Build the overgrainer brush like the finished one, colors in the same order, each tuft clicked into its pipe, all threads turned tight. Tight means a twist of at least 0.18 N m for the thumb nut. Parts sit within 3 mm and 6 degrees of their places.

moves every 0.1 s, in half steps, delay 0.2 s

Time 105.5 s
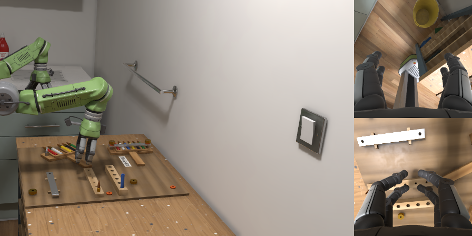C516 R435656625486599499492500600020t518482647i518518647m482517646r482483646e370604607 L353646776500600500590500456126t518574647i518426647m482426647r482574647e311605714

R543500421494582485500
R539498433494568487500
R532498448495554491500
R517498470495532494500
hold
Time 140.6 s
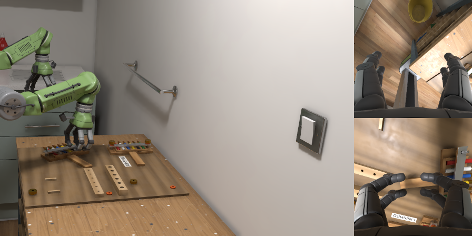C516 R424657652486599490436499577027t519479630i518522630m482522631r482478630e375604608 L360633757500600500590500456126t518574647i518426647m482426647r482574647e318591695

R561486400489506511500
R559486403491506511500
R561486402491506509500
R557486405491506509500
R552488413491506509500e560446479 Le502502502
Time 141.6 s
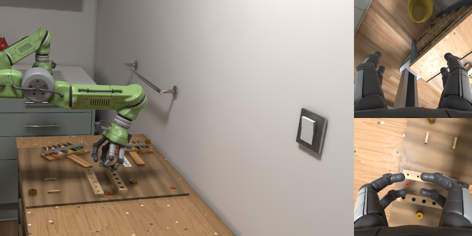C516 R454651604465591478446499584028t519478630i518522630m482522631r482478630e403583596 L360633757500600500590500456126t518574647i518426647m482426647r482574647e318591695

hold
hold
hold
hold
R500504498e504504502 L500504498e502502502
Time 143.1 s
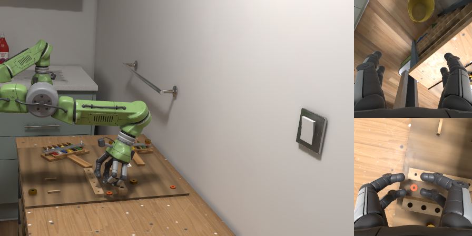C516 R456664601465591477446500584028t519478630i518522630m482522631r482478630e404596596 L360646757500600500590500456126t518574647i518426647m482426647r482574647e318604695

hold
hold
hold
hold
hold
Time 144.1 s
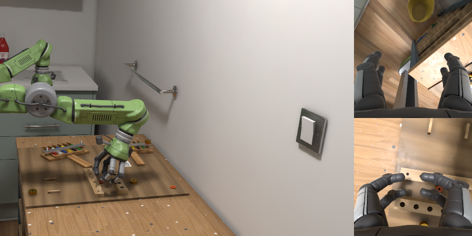C516 R452664610464591479450500586028t519478630i518522630m482522631r482478630e401597600 L360646757500600500590500456126t518574647i518426647m482426647r482574647e318604695

R479498541500508500500
R486498522
hold
hold
hold
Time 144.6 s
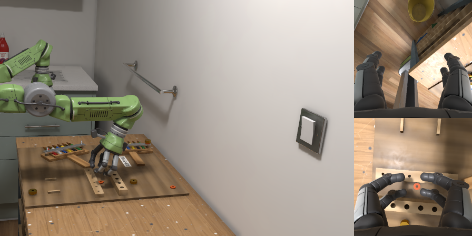C516 R447664621463591481455501589028t519478630i518522630m482522631r482478630e399598604 L360646757500600500590500456126t518574647i518426647m482426647r482574647e318604695

hold
R494512503
R489526507
R489532507
R492532503
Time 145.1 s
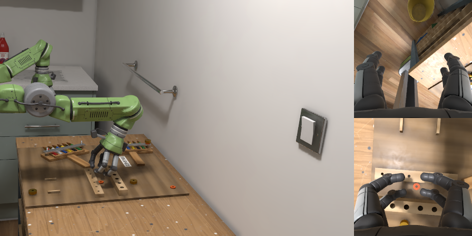C516 R446666622462591481455500589028t519478630i518522630m482522631r482478630e399600604 L360646757500600500590500456126t518574647i518426647m482426647r482574647e318604695

R496526500
R498520498502500500500
R498510498
hold
hold
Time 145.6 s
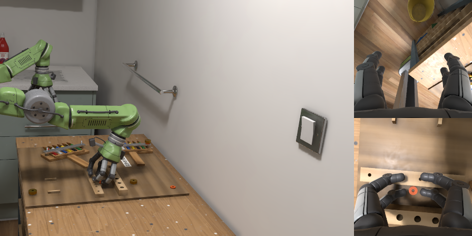C516 R445674623462591481455500589028t519478630i518522630m482522630r482478630e399605605 L360646757500600500590500456126t518574647i518426647m482426647r482574647e318604695

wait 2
Rt500503500i500497500m500497500r500503500
R498500496500498500500t500509500i500492500m500492500r500508500
Rt500501500i500499500m500499500r500501500
R498498498500502500500t500502499i500496498m500496498r500504498
R498498498500502500500t500503498i500493497m500493497r500507497
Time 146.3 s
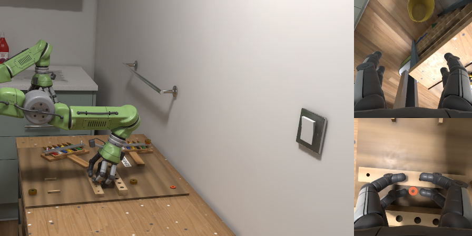C516 R445674623462591481454500589018t519483630i518518631m482518630r482483630e398605605 L360646757500600500590500456126t518574647i518426647m482426647r482574647e318604695

Rt500506497i500491496m500491496r500509496
Rt500505498
Rt500503499i500496498m500493497r500507497
Ri500498500
hold
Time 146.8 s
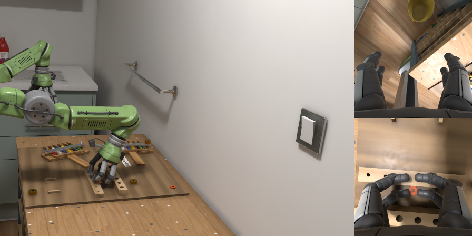C516 R445674623462591481455500589006t518488627i518510627m482515629r482485629e398605605 L360646757500600500590500456126t518574647i518426647m482426647r482574647e318604695

hold
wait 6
R496482498
R490466503
R466466522500504500500 L498498498
R440476541500508502500
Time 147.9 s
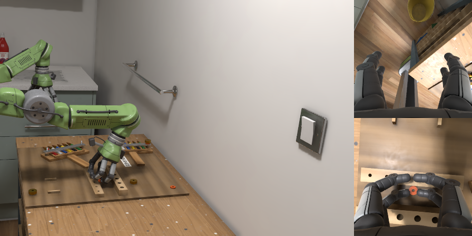C516 R445670624462591481455500589003t518489627i518508627m482515629r482486629e398603605 L360646757500600500590500456126t518574647i518426647m482426647r482574647e318604695

R420482558500512502500
R409482567500514500500
R404482572500514500500
R402482572500514502500
R402482572500514504500
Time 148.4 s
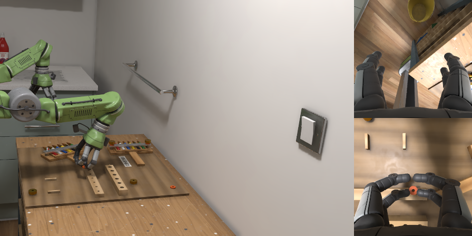C516 R423665640462591485465500594003t518489627i518508627m482515629r482486629e382604607 L360646757500600500590500456126t518574647i518426647m482426647r482574647e318604695

R404482573500516502500
R406482571500514502500
R409482567500514502500
R420484558500512502500
R431488550502510502500
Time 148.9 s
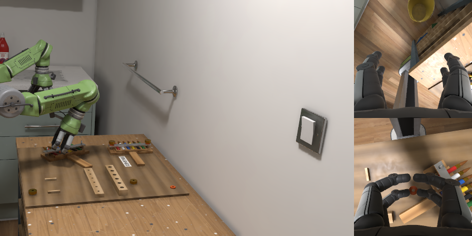C516 R398660660460591490478501597003t518489627i518508627m482515629r482486629e369604611 L360646757500600500590500456126t518574647i518426647m482426647r482574647e318604695

R444490541502510502500
R457490529500508502500
R478494515
hold
hold
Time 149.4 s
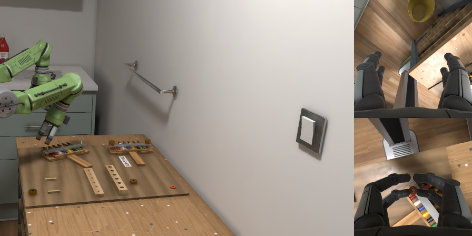C516 R384657670458591493485501599003t518489627i518508627m482515629r482486629e364606613 L360646757500600500590500456126t518574647i518426647m482426647r482574647e318604695

hold
hold
hold
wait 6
R500512498
R502522498e502510502
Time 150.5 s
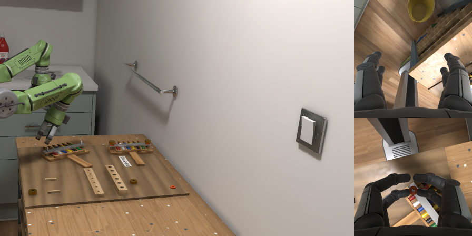C516 R385657670458590493485500599003t518489627i518508627m482515629r482486629e364606613 L360646757500600500590500456126t518574647i518426647m482426647r482574647e318604695

R502518498e502504500
R502510498e502500500
R500510498e500500500
R498508498e500500500
hold
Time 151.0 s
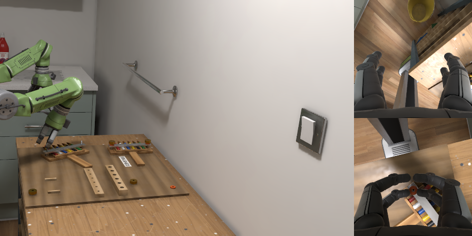C516 R385662670458590493485500599003t518489627i518508627m482515629r482486629e364607614 L360646757500600500590500456126t518574647i518426647m482426647r482574647e318604695

hold
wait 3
R500506496
R500512496
R500512498
R500510498
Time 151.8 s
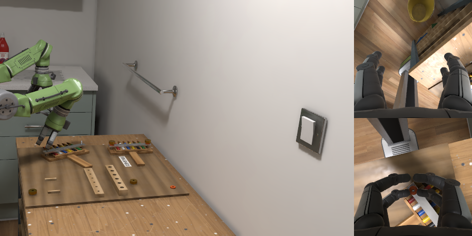C516 R385664670458590493485500599003t518489627i518508627m482515629r482486629e364608613 L360646757500600500590500456126t518574647i518426647m482426647r482574647e318604695

hold
hold
hold
hold
hold
hold
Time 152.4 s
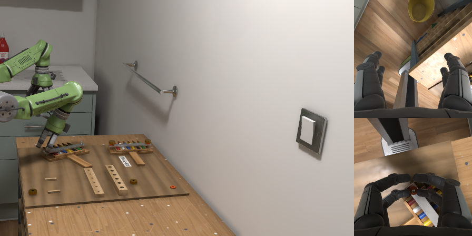C516 R385666670458590493485500599003t518489627i518508627m482515629r482486629e364609613 L360646757500600500590500456126t518574647i518426647m482426647r482574647e318604695

Rt500498501i500502501m500495498r500505498
Rt500494502i500508503m500501500r500499500
Rt500490503i500513503m500506501r500493501
Ri500512503m500507501r500492501
hold
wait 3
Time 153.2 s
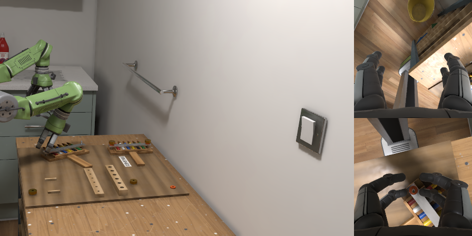C516 R385666670458590493485500599027t519478630i518522631m482521630r482478630e364609613 L360646757500600500590500456126t518574647i518426647m482426647r482574647e318604695

hold
R525474489504500485500
R554452478507500471500
R581470467508498461500
R602498458507490455500
R615508452506470465500
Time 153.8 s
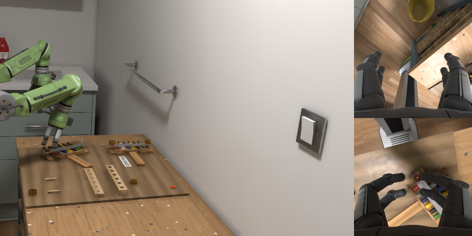C516 R397660667476597497484499599028t519478631i518522631m482522630r482478630e363608609 L360646757500600500590500456126t518574647i518426647m482426647r482574647e318604695

R619508450504448483500
R621506448498424500500
R623504448489406511500
R625502449483398514500e602436543
R625500449479396512500
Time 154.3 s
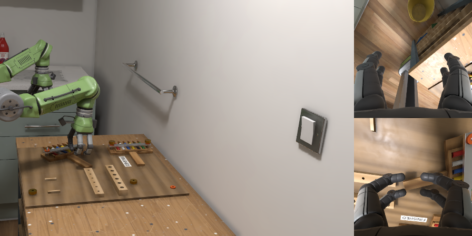C516 R430662653489599490434500575028t519478631i518522631m482522630r482478630e377602610 L360646757500600500590500456126t518574647i518426647m482426647r482574647e318604695

R625498453477396509500
R624496458474396505500
R622498460473396497500
R624498462475394493500
R623498466477394489500
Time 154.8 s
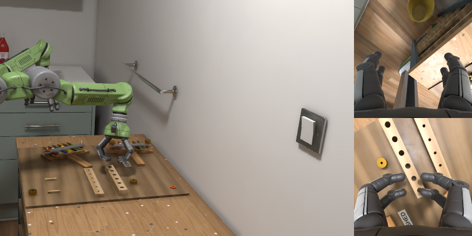C516 R465662640505593463401500487028t519478631i518522631m482522630r482478630e400586621 L360646757500600500590500456126t518574647i518426647m482426647r482574647e318604695

R623500468480396482500
R619502470483396478500
R613502471485396476500
R603502472489404475500
R592502475495414476500
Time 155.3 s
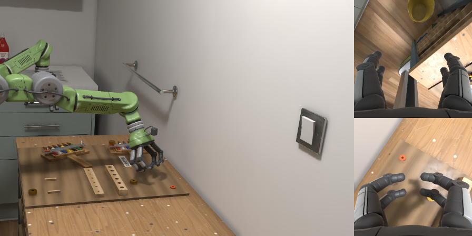C516 R500662632552581474456500410028t519478631i518522631m482522630r482478630e400594612 L360646757500600500590500456126t518574647i518426647m482426647r482574647e318604695

R576500479500424480500
R560498483502440484500
R533498488503466488500
R509500495501488494500
hold
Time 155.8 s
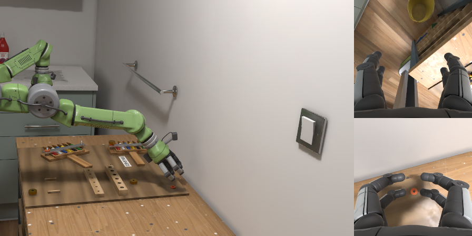C516 R519662628570571510514500401028t519478631i518522631m482522630r482478630e404598599 L360646757500600500590500456126t518574647i518426647m482426647r482574647e318604695

hold
hold
hold
R496498498
hold
hold
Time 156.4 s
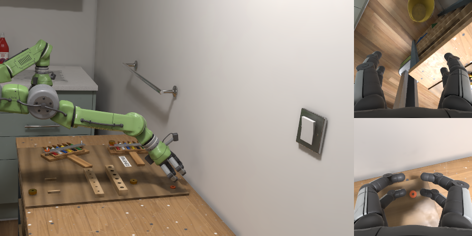C516 R519662628570571511515500401028t519478631i518522631m482522630r482478630e404598599 L360646757500600500590500456126t518574647i518426647m482426647r482574647e318604695

hold
R496512498e502510502
R496528498
R496532498
R498528498
R496524498
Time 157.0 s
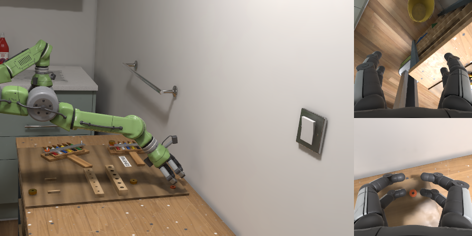C516 R519666628570571511515500401028t519478631i518522631m482522630r482478630e404601599 L360646757500600500590500456126t518574647i518426647m482426647r482574647e318604695

R496518498
R496508498
hold
hold
Rt500507500i500494500m500495500r500505500
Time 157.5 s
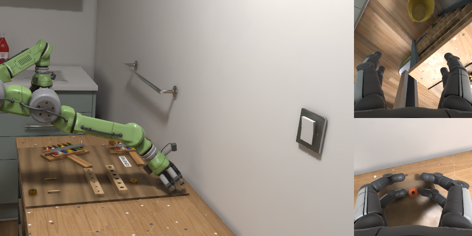C516 R519672628570571511515500401028t519478631i518522631m482522630r482478630e405602600 L360646757500600500590500456126t518574647i518426647m482426647r482574647e318604695

R498498498i500489500m500489500r500511500
hold
Ri500495500m500495500r500505500
Rt500501500i500497500m500501500r500499500
Rt500502500
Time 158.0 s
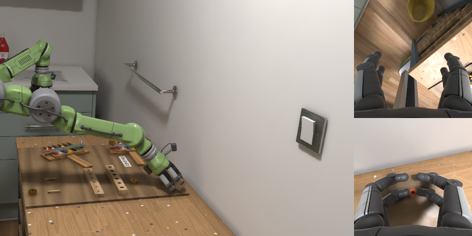C516 R519672628570571511515500401011t519485631i518512631m482514631r482485631e405601600 L360646757500600500590500456126t518574647i518426647m482426647r482574647e318604695

Rt500503500
Rt500500499i500498498m500496498r500504498
Rt500501498i500495497m500493497r500507497
hold
Ri500496498m500493497
Rt500501500i500497499m500492497r500508497
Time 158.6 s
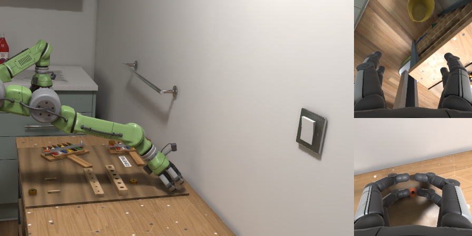C516 R519672628570571511515500401004t519487629i518508628m482514630r482485630e405601600 L360646757500600500590500456126t518574647i518426647m482426647r482574647e318604695

Rt500502499i500497499m500492496r500508496
Ri500497499m500491496r500509496
R498496498t500502499i500498499m500490495r500510495
R496482498i500498499
R489466505
R462468522
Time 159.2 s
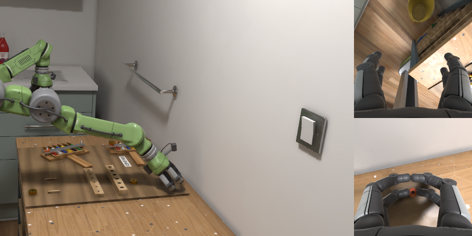C516 R519671628570571511515500401000t519490628i518504627m482514631r482485630e405601599 L360646757500600500590500456126t518574647i518426647m482426647r482574647e318604695

R436480542i500499499
R416486558
R405486567
R402488572
R400490572
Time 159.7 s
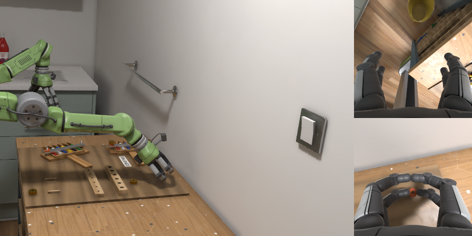C516 R501664641570570511515500401000t519490628i518504627m482514631r482485630e388609602 L360646757500600500590500456126t518574647i518426647m482426647r482574647e318604695

R400490572
R400488572
R400488572
R398490574
R398488574
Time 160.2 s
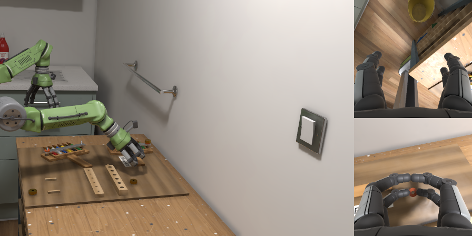C516 R477662659570570511515500401000t519490628i518504627m482514631r482485630e370614605 L360646757500600500590500456126t518574647i518426647m482426647r482574647e318604696

R400488572
R400488572
R402490572
R403488570
R407488565
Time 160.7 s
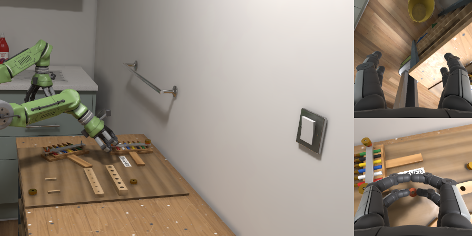C516 R449659680570570511515500401000t519490628i518504627m482514631r482485630e359614611 L360646757500600500590500456126t518574647i518426647m482426647r482574647e318604696

R416488558
R429492550
R444494541
R455494529
R474496515
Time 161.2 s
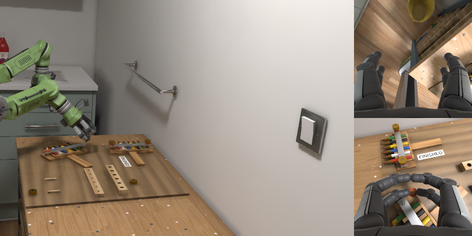C516 R427656696570570511515500401000t519490628i518504627m482514631r482485630e353612619 L360646757500600500590500456126t518574647i518426647m482426647r482574647e318604695

hold
hold
hold
hold
hold
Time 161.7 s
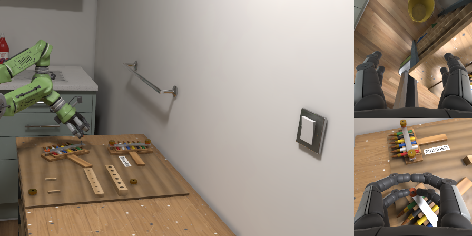C516 R422656700570571511515500401000t519490628i518504627m482514631r482485630e352611620 L360646757500600500590500456126t518574647i518426647m482426647r482574647e318604695

R502498496
hold
hold
hold
R500510496
R500520496
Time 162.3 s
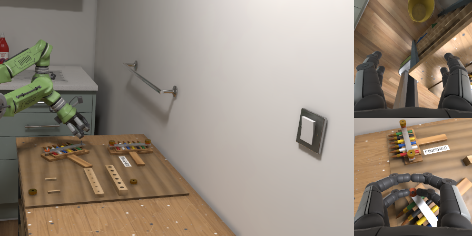C516 R423656699570571511515500401000t519490628i518504627m482514631r482485630e352611620 L360646757500600500590500456126t518574647i518426647m482426647r482574647e318604695

R498518498
R498510498
R500508496
R500508496
hold
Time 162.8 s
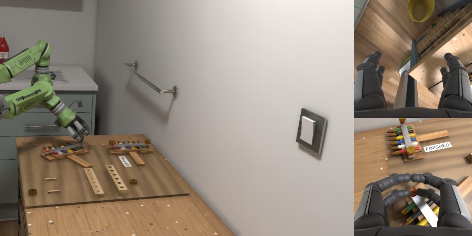C516 R423660699570571511515500401000t519490628i518504627m482514631r482485630e352613620 L360646757500600500590500456126t518574647i518426647m482426647r482574647e318604695

hold
hold
R500504498
R498510498
R498512498
R500510498
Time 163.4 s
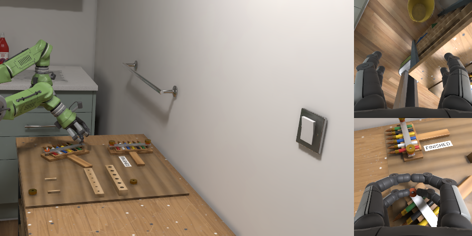C516 R423662699570571511515500401000t519490628i518504627m482514631r482485631e352614620 L360646757500600500590500456126t518574647i518426647m482426647r482574647e318604695

R500506498
hold
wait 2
Rt500499500i500501500m500491496r500509496
Rt500495502i500508502m500498498r500503498
Rt500490503i500515503m500505499r500496499
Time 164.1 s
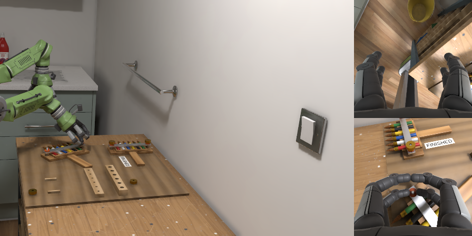C516 R423664699570571511515500401000t519490628i518504627m482514631r482485631e352614620 L360646757500600500590500456126t518574647i518426647m482426647r482574647e318604695

Rt500490502i500517503m500508500r500493500
Rm500508501r500492501
Ri500506501r500495501
Rm500502500
hold
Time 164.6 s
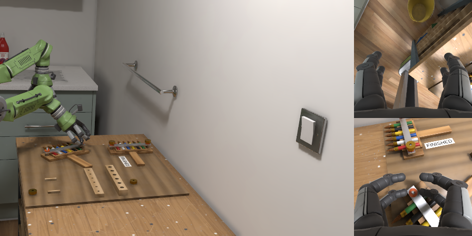C516 R423664699570571511515500401027t519479630i518521630m482522631r482478631e352614620 L360646757500600500590500456126t518574647i518426647m482426647r482574647e318604695

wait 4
R521466469498494514500
R545438440495488527500
R563452418495488531500
R574482405493490527500
R579494402493490525500
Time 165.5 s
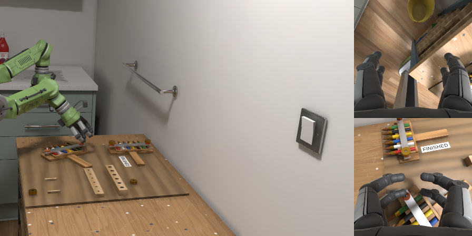C516 R429656692560579513521500402027t519478630i518522630m482522631r482478631e357610614 L360646757500600500590500456126t518574647i518426647m482426647r482574647e318604695

R579498402493490525500
R579498402493490525500
R579498400491490525500
R579498400491490525500
R577498401491490523500
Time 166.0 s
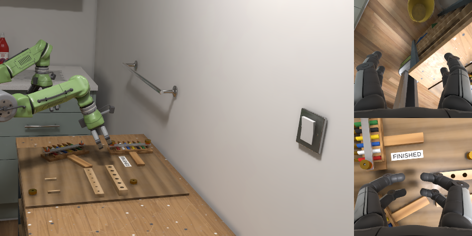C516 R450656665537592512530500405027t519478630i518522630m482522631r482478631e371604606 L360646757500600500590500456126t518574647i518426647m482426647r482574647e318604696

R577498403491490523500
R576500405491490523500
R569510414491490523500
R558524427488490521500
R539538451490490517500
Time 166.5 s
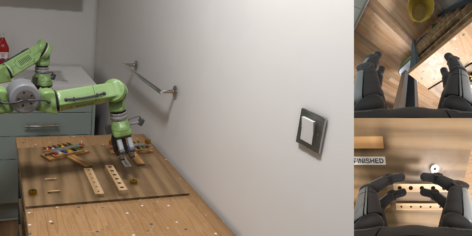C516 R471657638513599506540501408027t519478630i518522630m482522631r482478631e395592602 L360646757500600500590500456126t518574647i518426647m482426647r482574647e318604695

R517546476493492513500
R503530492
R500506498498500500500
Re494552499
hold
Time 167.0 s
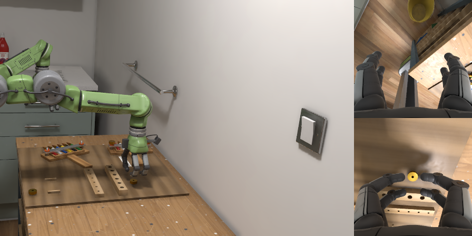C516 R478666629499600501545501411027t519478630i518522630m482522631r482478631e407587603 L360646757500600500590500456126t518574647i518426647m482426647r482574647e318604695

R496504498
R498514498500502498500e498516500
R496526498
R496532498500502500500
R498528500
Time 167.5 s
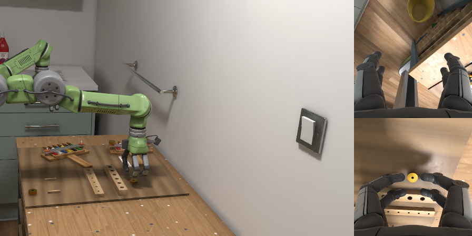C516 R478668629500600500544500410027t519478630i518522630m482522631r482478631e407590603 L360646757500600500590500456126t518574647i518426647m482426647r482574647e318605695

R498524498
R498518498
R496510498
hold
hold
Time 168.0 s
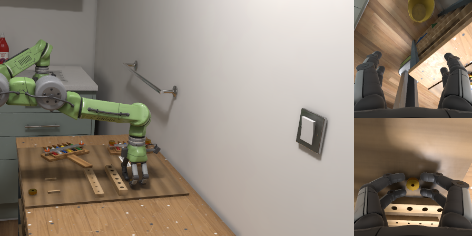C516 R478675629500600500544500410027t519478630i518522630m482522631r482478631e408592604 L360646757500600500590500456126t518574647i518426647m482426647r482574647e318605695

hold
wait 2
R498498496500502500500
R496498498
hold
Re491534495
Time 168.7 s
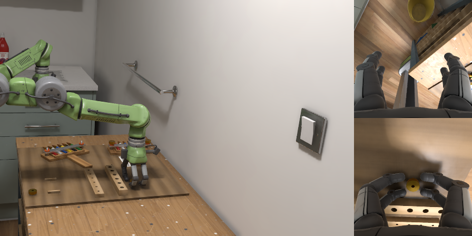C516 R478676629500600500543500410027t519478630i518522630m482522631r482478631e408592604 L360646757500600500590500456126t518574647i518426647m482426647r482574647e318605695

Re491534495
hold
Rt500506500i500495500m500495500r500505500
hold
Ri500495500m500495500r500505500
